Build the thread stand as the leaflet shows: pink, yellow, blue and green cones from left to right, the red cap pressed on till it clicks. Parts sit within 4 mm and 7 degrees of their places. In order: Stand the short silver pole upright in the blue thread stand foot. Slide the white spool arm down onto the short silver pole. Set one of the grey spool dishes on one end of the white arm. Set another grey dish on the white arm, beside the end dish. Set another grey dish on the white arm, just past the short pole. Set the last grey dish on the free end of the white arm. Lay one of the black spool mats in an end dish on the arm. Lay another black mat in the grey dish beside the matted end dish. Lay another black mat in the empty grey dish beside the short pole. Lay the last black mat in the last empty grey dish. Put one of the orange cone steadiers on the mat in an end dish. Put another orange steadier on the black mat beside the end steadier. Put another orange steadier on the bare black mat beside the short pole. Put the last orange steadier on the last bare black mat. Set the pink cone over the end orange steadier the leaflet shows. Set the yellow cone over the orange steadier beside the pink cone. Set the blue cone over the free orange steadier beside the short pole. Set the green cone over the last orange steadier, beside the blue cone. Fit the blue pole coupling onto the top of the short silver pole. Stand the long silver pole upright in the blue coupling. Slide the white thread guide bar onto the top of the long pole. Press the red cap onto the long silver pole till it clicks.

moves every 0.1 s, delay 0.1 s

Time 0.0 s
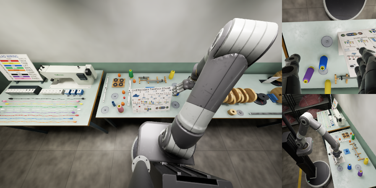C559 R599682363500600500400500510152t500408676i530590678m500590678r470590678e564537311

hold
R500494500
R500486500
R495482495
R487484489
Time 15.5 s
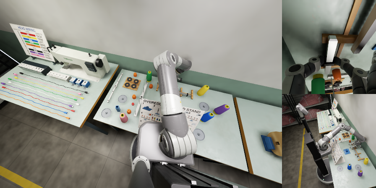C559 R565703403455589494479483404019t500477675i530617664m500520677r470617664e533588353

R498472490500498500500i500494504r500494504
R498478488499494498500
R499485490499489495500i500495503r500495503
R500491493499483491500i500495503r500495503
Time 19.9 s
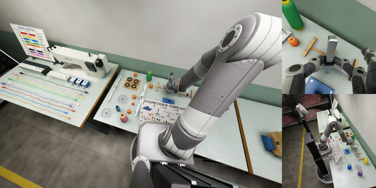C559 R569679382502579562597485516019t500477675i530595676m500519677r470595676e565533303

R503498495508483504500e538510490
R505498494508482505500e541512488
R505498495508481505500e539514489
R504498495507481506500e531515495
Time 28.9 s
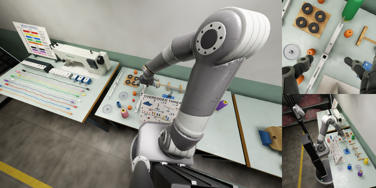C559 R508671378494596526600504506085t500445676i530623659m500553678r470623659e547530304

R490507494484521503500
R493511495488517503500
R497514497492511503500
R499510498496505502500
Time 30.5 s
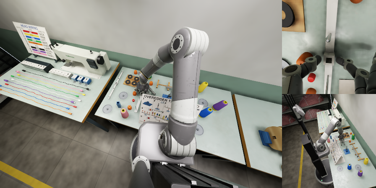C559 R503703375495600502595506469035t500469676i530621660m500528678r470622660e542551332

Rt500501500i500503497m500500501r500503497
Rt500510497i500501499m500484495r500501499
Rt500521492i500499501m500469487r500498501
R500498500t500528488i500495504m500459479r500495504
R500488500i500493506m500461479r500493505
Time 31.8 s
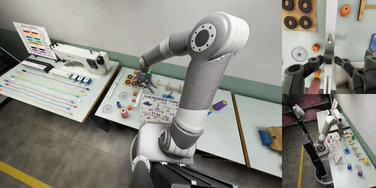C559 R505664375495600503595506469023t500475675i530604673m500522678r470604673e548531305

R506436502
R508436502499498501500
R509436501499494501500
R512437501500486500500
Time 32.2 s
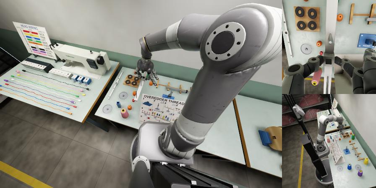C559 R507640375494600503595506470023t500475675i530603673m500522678r470603673e547525293

R515439501500478500500
R519443501499474500500
R524448500499473499500
R528463498499476499500
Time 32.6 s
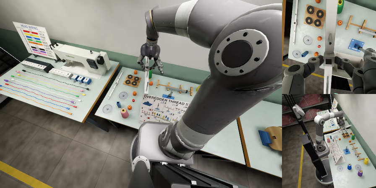C559 R514611375494600501600506504023t500475675i530603673m500522678r470603673e544522280

R532480496499480500500t500523491m500464482
R535503493500480500500
R537522490500477500500
R534537488500475500500
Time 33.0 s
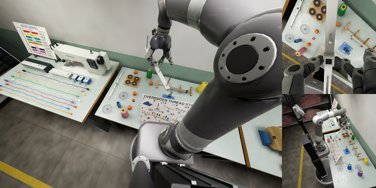C559 R529607372494600499593506536023t500475675i530603673m500522678r470603673e544521276

R530546487499473499500
R526550487500472499500e511502506
R523552486500472500500
R521553485500472500500
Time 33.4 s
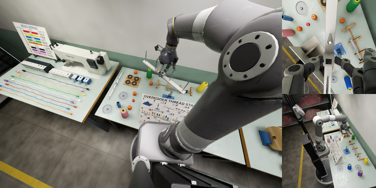C559 R540625367495600496574506567023t500475675i530603673m500522678r470603673e547521277

R518553486500472499500
R515550487501476499500
R512546488501481500500
R508535491500489500500
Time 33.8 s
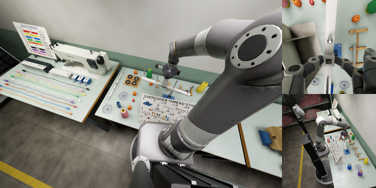C559 R549652360497600494538506592023t500475675i530603673m500522678r470603673e556524286

R504523495500496499500
R501510498
R500502499
hold
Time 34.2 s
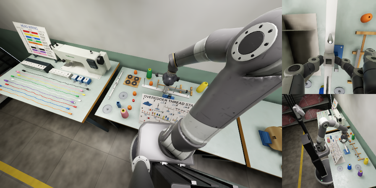C559 R550661358498600494531506595023t500475675i530603673m500522678r470603673e559526289

hold
R511499502501500500500
R522500503
R529501503502500500500
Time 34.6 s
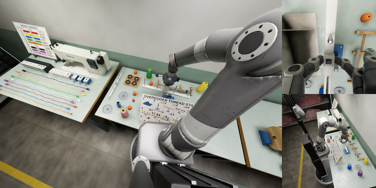C559 R554661359499600495531505595023t500475675i530603673m500522678r470603673e561526289

R531501504502500499500
R529501503502500499500
R524501503
R513504502
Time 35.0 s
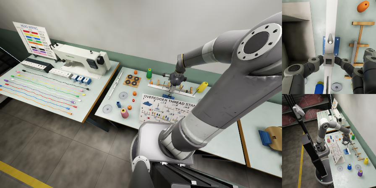C559 R565662360499600497531503595023t500475675i530603673m500522678r470603673e563526289

R503508501
R499512500
R500515499e510506509
R500521499
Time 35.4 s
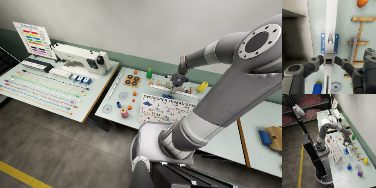C559 R568666361499600498531502595023t500475675i530603673m500522678r470603673e566528291

R500525500
R500525500
R500521500
R500515499
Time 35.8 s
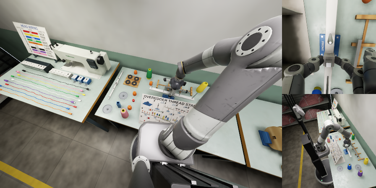C559 R569678360499600497531503595023t500475675i530603673m500522678r470603673e572534300

R499509500
R500504500
hold
hold
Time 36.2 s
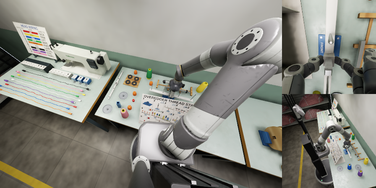C559 R568682361499600498531502595023t500475675i530603673m500522678r470603673e573535302

hold
Rt500512496i500502499m500480492r500503498
Rt500500499i500501500m500499500r500501500
R500499500t500498500m500501500
Rt500497500m500502500
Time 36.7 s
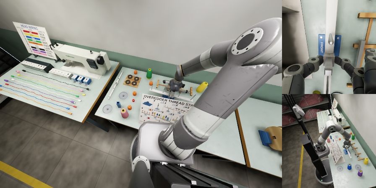C559 R568682361499600498531502595026t500474675i530603673m500523678r470603674e573535302

R500498500t500497500i500499501m500503500r500500501
R500496500t500492500i500506496m500509499r500506496
R500488500t500487500i500513491m500513500r500512492
R498479500t500491500i500511492m500510500r500516488
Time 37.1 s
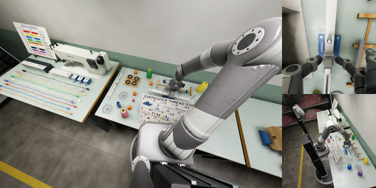C559 R568679360499600498531502595042t500466675i530609670m500532678r470606671e572533299

R492468503i500511492r500513490
R484461508i500510492r500506495
R471461512500501500500i500508493r500505496
R459466514i500505495
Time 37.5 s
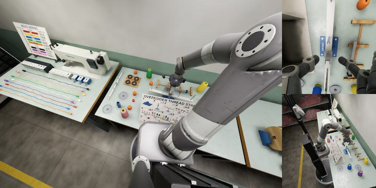C559 R561664364500600499532502595052t500461675i530622660m500537678r470615665e563528292

R450473514500501500500i500503497
R446480512i500505496r500505496e486498502
R444487509500501500500r500505496e490501507
R443493507r500505496
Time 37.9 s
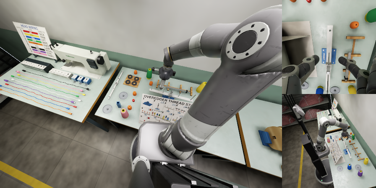C559 R538654369500600499533501594052t500461675i530624658m500537678r470622660e556526293

R442499505500501501500i500501499
R442503504500502501500
R443508502
R443512501501501500500
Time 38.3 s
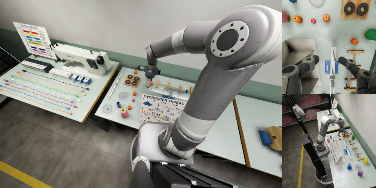C559 R516654371500600499535501594052t500461675i530625657m500537678r470624657e552528298

R444516500
R445519500501501501500
R447524500e481518530
R449527500501501501500e478521531
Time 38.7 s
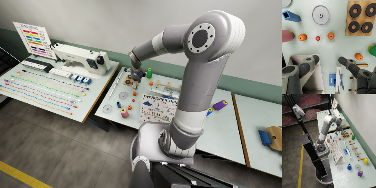C559 R488664371500600499537501593052t500461675i530625657m500537678r470625657e542536314

R450531500
R453534501501501500500
R457538501501501500500
R460540502501501501500
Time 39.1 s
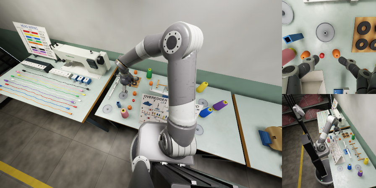C559 R470677372501600499538500592052t500461675i530625657m500537678r470625657e532544324

R467541503501501501500
R475539504
R486531503e486522514
R495521502e494514509
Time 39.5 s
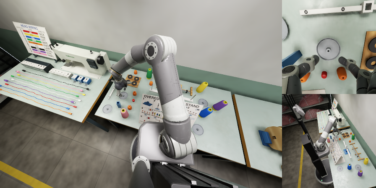C559 R456695373501600499539500592052t500461675i530625657m500537678r470625657e518560335

R499510501e498506504
R500503500
hold
hold
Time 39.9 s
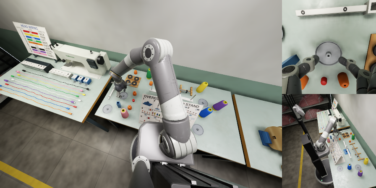C559 R455698373500600500539500592052t500461675i530625657m500537678r470625657e517561336

hold
hold
R500509499t500508500m500492500
R500518499t500511500m500488500
R500518499t500511500m500488500
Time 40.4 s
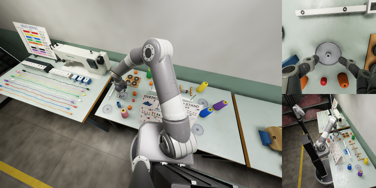C559 R455701373500600500539500592046t500464675i530625657m500533678r470625657e515563338

R501512500t500511500m500488500
R501505500t500511500m500489500
Rt500509500m500495500
Rt500504500m500496500
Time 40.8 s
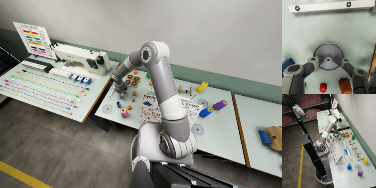C559 R455705373500600500539500592018t500477676i530625657m500519678r470625657e515565338

Rt500499500m500499499
Rt500504498i500497502m500490496r500497502
R500500500t500510496i500494505m500482492r500494505
R501491500t500514494i500493506m500477490r500493506
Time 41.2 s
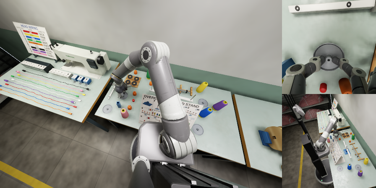C559 R455705373500600500539500592015t500479675i530623659m500517677r470622659e515565338

R503479499t500514495i500492506m500479491r500492506
R512467498i500492506r500492506
R522461496i500492506r500492506
R532458495500499500500i500492505r500492505e532468481
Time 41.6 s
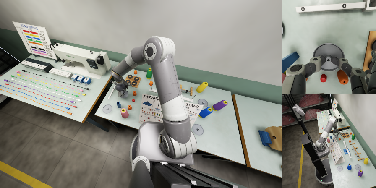C559 R460692372500600501539499592013t500480675i530612667m500516677r470612667e521555333

R538458494500498500500i500492505r500492505
R542458495499498500500i500492505r500492505
R543459494i500492505r500492505
R544461494499498499500i500493504r500493504
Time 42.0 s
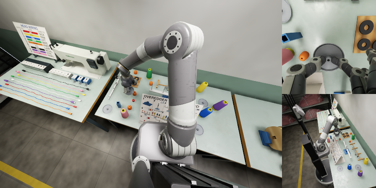C559 R478674369500600501537499593013t500480675i530603673m500516677r470603673e536541321

R546462494
R547463494499498500500
R548465494
R549467493499499499500
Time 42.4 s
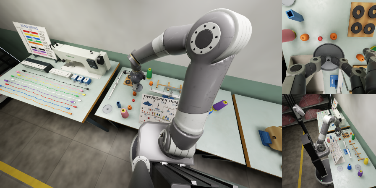C559 R498658366499600501534499594013t500480675i530598675m500516677r470598675e546529302

R550470493499498499500
R552476493i500498500r500499500
R552483494499499500500
R544495494499499500500i500498501r500498500
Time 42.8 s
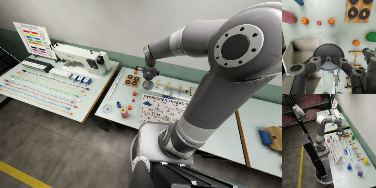C559 R521647363499600501532499595013t500480675i530596675m500516677r470597675e547523285

R533507496i500498501m500480492r500497501
R520515498e510502506
R509517499
R503511499
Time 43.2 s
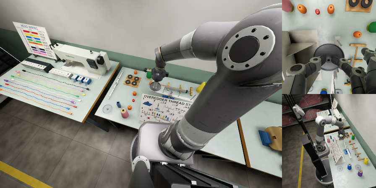C559 R530652362499600500531500595013t500480675i530595676m500516677r470595676e550523285

hold
hold
R495501513
R490502526500500499500
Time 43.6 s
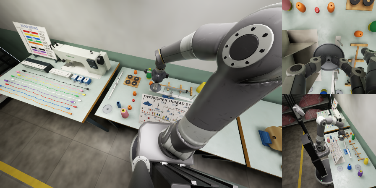C559 R530653364500600500531500595013t500480675i530595676m500516677r470594676e552524289

R488503530
R489502526
R493504515
R498509505
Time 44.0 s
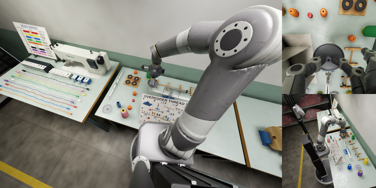C559 R526655374501600500531500595013t500480675i530595676m500516677r470594676e554529299

R500513501
R500516500
R500522500
R500527499
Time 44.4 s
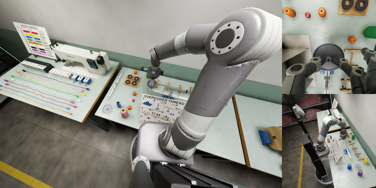C559 R526662375501600500531500595013t500480675i530595676m500516677r470594676e556531304

R500529500
R500528500
R500525500e505511516
R500522500
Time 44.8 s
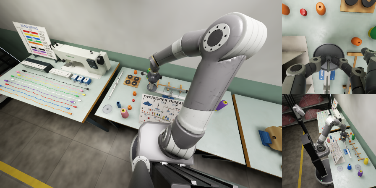C559 R526675375501600500531500595013t500480675i530595676m500516677r470594676e557536312

R501516500
R500510499
R500505499
hold
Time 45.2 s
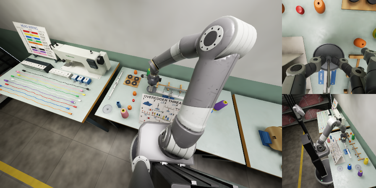C559 R526680375501600500531500595013t500480675i530595676m500516677r470594676e557538315

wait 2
R500499500t500507497m500489496
R500498500t500500499m500499500
R500498500t500498500m500501500
R500496500t500497500m500503500
